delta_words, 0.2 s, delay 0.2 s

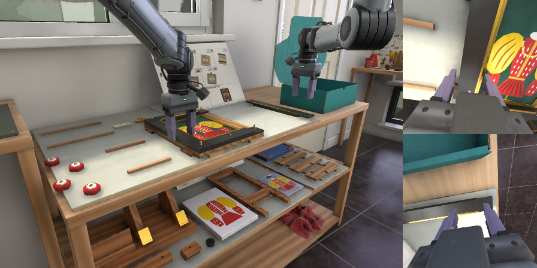R 397 234 1025, 0 100 0, 62 0 -79, 57. L -61 281 730, 0 100 0, 79 0 62, 57. Base. Camera 326, 0 36 93, 100 1 0

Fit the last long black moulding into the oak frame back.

R left 7 down 5 away 3 ccw 12 L up 33 B500500500
